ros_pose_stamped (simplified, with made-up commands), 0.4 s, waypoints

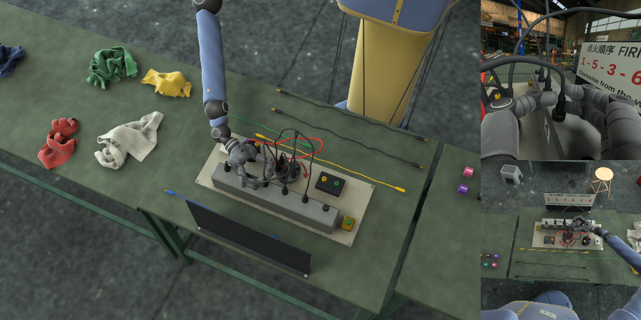R 839 -120 1003, 33 94 -11, 94 -32 5, 8, tips 0 -15 158, 15 14 159, -15 16 160. Base. Camera 1469 321 2623, -36 -31 -88, -51 86 -9
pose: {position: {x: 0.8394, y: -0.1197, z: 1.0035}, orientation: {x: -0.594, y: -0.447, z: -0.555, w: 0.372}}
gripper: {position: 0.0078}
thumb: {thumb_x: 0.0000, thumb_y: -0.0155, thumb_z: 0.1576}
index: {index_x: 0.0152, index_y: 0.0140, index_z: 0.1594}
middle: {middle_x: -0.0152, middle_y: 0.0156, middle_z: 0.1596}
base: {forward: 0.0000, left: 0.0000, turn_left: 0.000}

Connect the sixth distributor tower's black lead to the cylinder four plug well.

pose: {position: {x: 0.8309, y: -0.1442, z: 1.0078}, orientation: {x: -0.595, y: -0.446, z: -0.555, w: 0.374}}
gripper: {position: 0.0197}
thumb: {thumb_x: 0.0000, thumb_y: -0.0212, thumb_z: 0.1585}
index: {index_x: 0.0152, index_y: 0.0187, index_z: 0.1603}
middle: {middle_x: -0.0152, middle_y: 0.0191, middle_z: 0.1604}
